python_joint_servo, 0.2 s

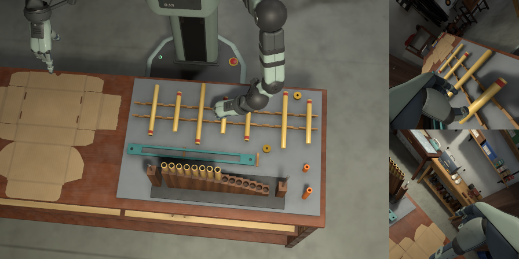R joints 165 16 33 55 78 -54 -65, 488 -278 534, 0 0 -100, 100 0 0, 60, tips 13 -11 103, 13 88 104, 5 37 63, -9 34 56. L joints 132 14 -10 105 -42 -29 -84, 448 174 88, -1 -4 -100, -5 100 -4, 18, tips 13 -18 104, 13 -61 105, 5 -37 62, -8 -34 55. Torso joints 676. Base. Camera 1064 211 1664, -33 -8 -94, -10 99 -5
right.servo_j([2.887, 0.284, 0.572, 0.957, 1.368, -0.949, -1.136])
right.gripper.move(0.060)
right.move_thumb(0.013, -0.011, 0.103)
right.move_index(0.013, 0.088, 0.104)
right.move_middle(0.005, 0.037, 0.063)
right.move_ring(-0.009, 0.034, 0.056)
left.servo_j([2.298, 0.247, -0.174, 1.834, -0.741, -0.505, -1.465])
left.gripper.move(0.018)
left.move_thumb(0.013, -0.018, 0.104)
left.move_index(0.013, -0.061, 0.105)
left.move_middle(0.005, -0.037, 0.062)
left.move_ring(-0.008, -0.034, 0.055)
torso.move(0.676)
base.move(0.000, 0.000, 0.000)

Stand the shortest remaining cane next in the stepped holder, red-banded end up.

right.servo_j([2.886, 0.282, 0.573, 0.955, 1.367, -0.950, -1.135])
right.move_thumb(0.013, -0.010, 0.103)
right.move_index(0.013, 0.089, 0.104)
right.move_middle(0.005, 0.037, 0.062)
left.servo_j([2.261, 0.210, -0.182, 1.838, -0.730, -0.478, -1.529])
